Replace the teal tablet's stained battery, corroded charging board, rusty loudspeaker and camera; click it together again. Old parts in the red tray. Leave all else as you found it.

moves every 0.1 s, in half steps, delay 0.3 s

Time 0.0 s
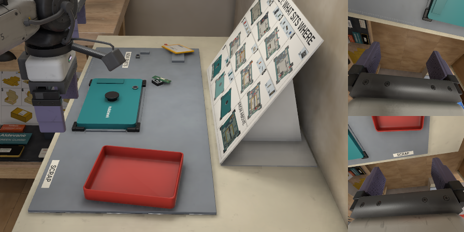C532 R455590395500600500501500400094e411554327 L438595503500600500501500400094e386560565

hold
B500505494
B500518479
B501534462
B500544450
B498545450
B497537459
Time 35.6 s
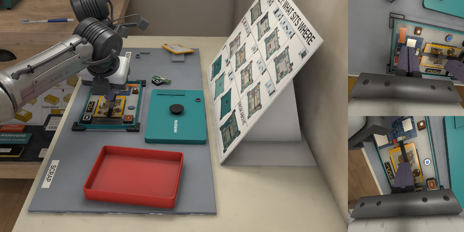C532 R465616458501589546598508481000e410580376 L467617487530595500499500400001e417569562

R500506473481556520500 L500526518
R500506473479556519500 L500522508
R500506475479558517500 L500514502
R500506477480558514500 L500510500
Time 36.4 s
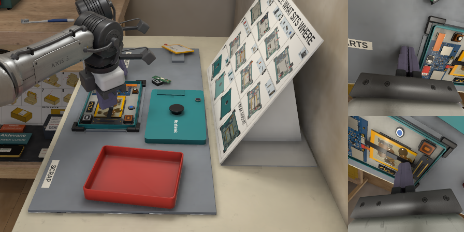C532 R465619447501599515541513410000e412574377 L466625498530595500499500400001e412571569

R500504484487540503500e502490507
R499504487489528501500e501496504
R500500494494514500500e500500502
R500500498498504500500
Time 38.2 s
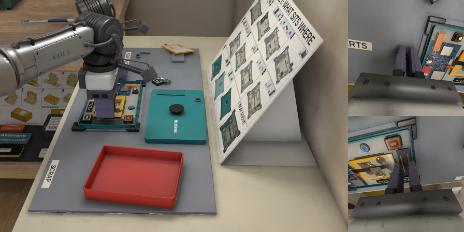C532 R465619441501600500499500400014e412570379 L466625498530595500499500400007e412571569

L501480494500502502500
L501480488500506502500
L500482477500518502500
L498486468499530504500
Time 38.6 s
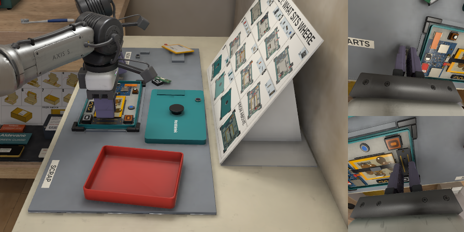C532 R465619441501600500499500400014e412570379 L466621498529596499498500400007e412570569

L500492461499542506500
L500496457497552505500
L499498454495558505500
L497500454493560502500
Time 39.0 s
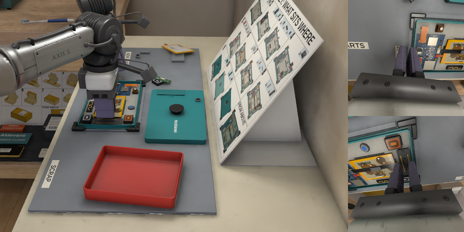C532 R465619441501600500499500400014e412570379 L466618492526596493478499403007e414569566

L497500454492562500500e513500481
L497500454492562498500
R500500500 L499498456491562496500
L499498454489562495500
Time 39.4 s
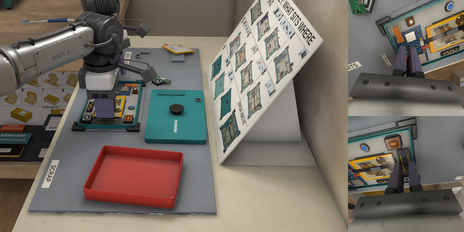C532 R465619441501600500499500400014e412570379 L466618482518596479438494422007e417570562

L499498454487560493500
L497500454486558490500
L497500454484556488500
L499500454484550488500
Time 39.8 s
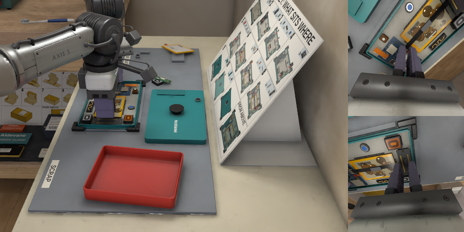C532 R465619441501600500499500400014e412570379 L466618472509594466410493457007e419572558

L499502454488540489500
L499506456492528492500e513508472
L499506463495516495500
L500506473497508497500
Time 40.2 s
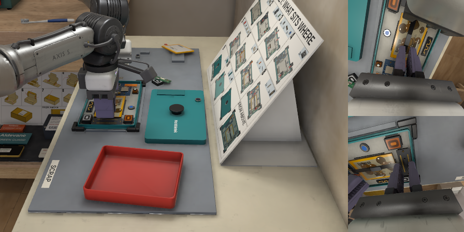C532 R465619441501600500499500400014e412570379 L465618462501589454400498493007e422576553

L500504485
hold
L500500500
hold
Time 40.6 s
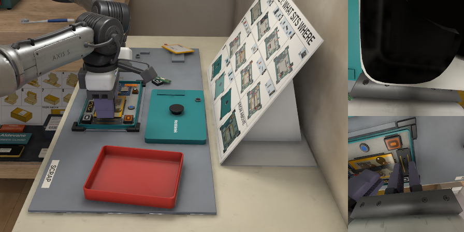C532 R465619441501600500499500400014e412570379 L465619456500588452400501502007e424577549

hold
R500508500 L500500500500500500493
R500514500
R500518500 L500504500
R502516500 L502508500
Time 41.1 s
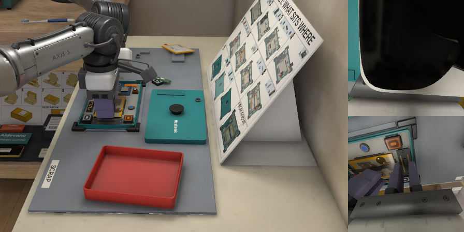C532 R465620441501600500499500400014e412571379 L465619456500588452400501501007e424577549

R502512500 L502512500
R500508500 L500514500500498500500
R498506500501500502500 L500514500
L500512500
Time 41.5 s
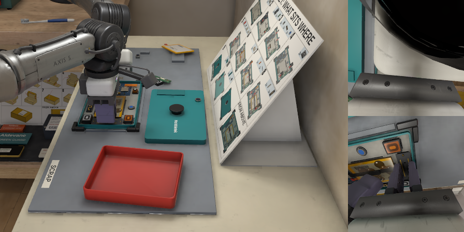C532 R465623441501600500499500400014e412573379 L465620456500588452400501501000e424578549

R500500498500500500500 L500514500
L500516500
R500500500 L500518500
L500518500502500500500
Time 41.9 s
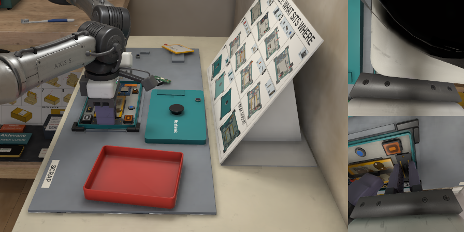C532 R465624441500600500499500400014e412573379 L465621456500587452400501501000e423579549

hold
hold
R498500500500500500486
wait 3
R500500500
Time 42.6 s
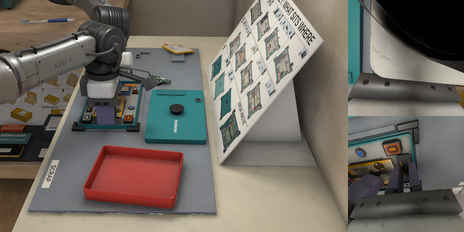C532 R465624441500600500499500400014e412573379 L465621456500588452400500501000e424579549

hold
R500498500
R500496500
R500492500
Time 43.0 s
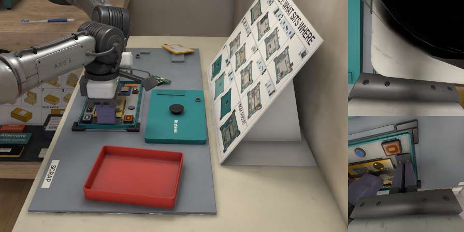C532 R465624441500600500499500400003e412573379 L465621456500588452400500501000e424578549

R500488500
R498492500
R498496500
hold
hold
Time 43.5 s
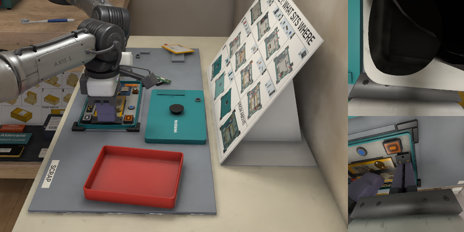C532 R465622441500600500499500400003e412572379 L465621456500588452400500501000e424579549

R498498500 L500512500
R498494500 L500504500
R500488500 L500494500
R500484500 L501482502
R500482494 L503474511500500500500
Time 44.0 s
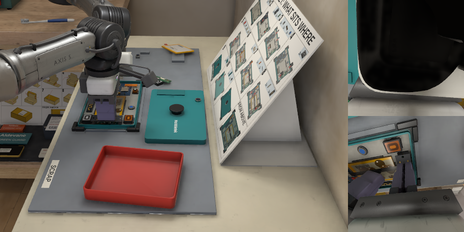C532 R465622441500600500499500400003e412572379 L465621456500588452400500501000e424578549

R500484482 L508478525502500500500
R500488465e495486470 L512488544504500501500
R500496451 L516498560504500501500e486490532
R501510445 L518508568504500499500e483492535
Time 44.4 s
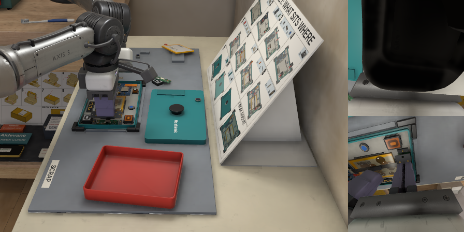C532 R465618440500600500499500400003e412570377 L466618458500588453400500501000e423577550

R501522447 L518514566504500499500e481496534
R499530463 L514516553
R499532479 L510514533502500500500
R500530492 L504508516
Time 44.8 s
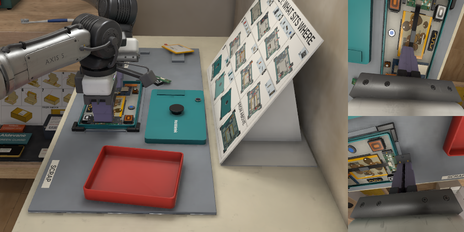C532 R465619430500600500499500400003e410570369 L469618470500589455400500501000e420575557

R500522498
R500514500 L500500500
R500508500
hold
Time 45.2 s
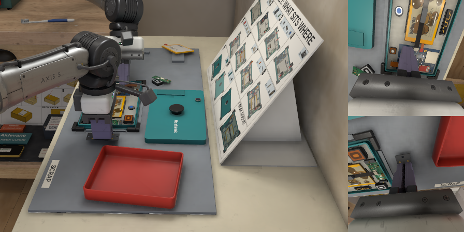C532 R465625426500600500499500400003e409573367 L471620477500590456400500500000e418576559

hold
R500500500500500500513
hold
hold
hold
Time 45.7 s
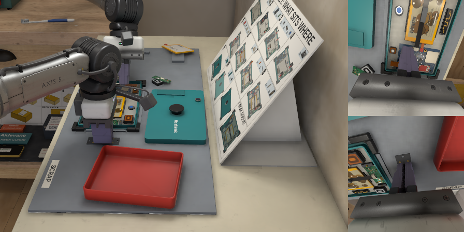C532 R465626426500600500499500400003e409574367 L471620477500590456400500500000e418576559

hold
hold
R500496500
R500492500
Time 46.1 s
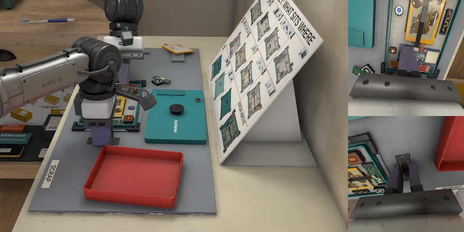C532 R465626426500600500499500400016e409574367 L471620477500590456400500500000e418576559

R500484500
R500480500
R501474502500496500500
R500472506500490500500
R500474515500478500500
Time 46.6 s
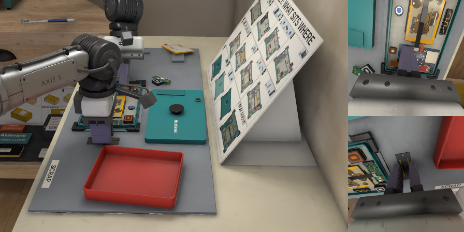C532 R465624426500600500499500400016e409572367 L471620477500590456400500500000e418576559

R499480520500466500500
R499488529500450500500
R500494535500440500500e509490529
R500498539500434500500
